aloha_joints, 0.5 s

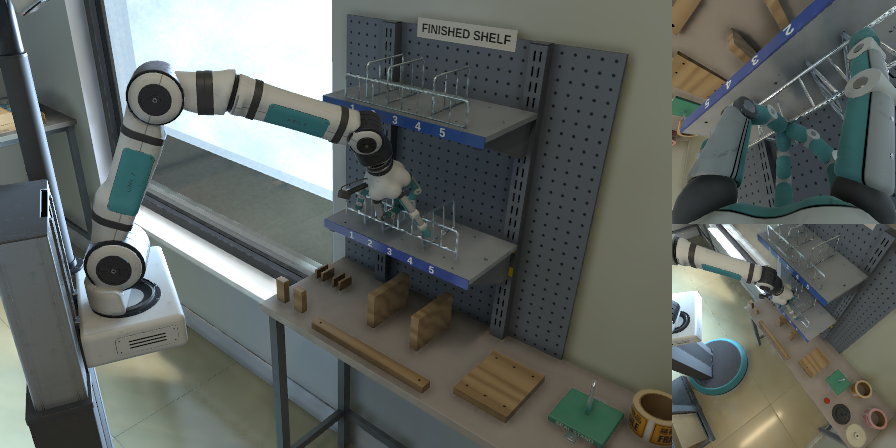R joints 13 14 96 24 48 -49, 681 -64 370, 46 20 -86, 79 34 50, 3, tips 0 -8 132, 99 -32 140, 7 8 133, -7 8 133, -99 -32 140. Torso joints 688. Base. Camera 54 -1169 988, 35 82 -46, 92 -39 0
[0.226, 0.240, 1.676, 0.417, 0.830, -0.853, 0.02, 0.000, -0.008, 0.132, 0.099, -0.032, 0.140, 0.007, 0.008, 0.133, -0.007, 0.008, 0.133, -0.099, -0.032, 0.140, 0.688, 0.000, 0.000, 0.000]

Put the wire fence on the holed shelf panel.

[0.225, 0.245, 1.684, 0.421, 0.820, -0.859, 0.00, 0.000, -0.006, 0.130, 0.099, -0.032, 0.140, 0.003, 0.004, 0.129, -0.004, 0.005, 0.131, -0.099, -0.032, 0.139, 0.688, 0.000, 0.000, 0.000]
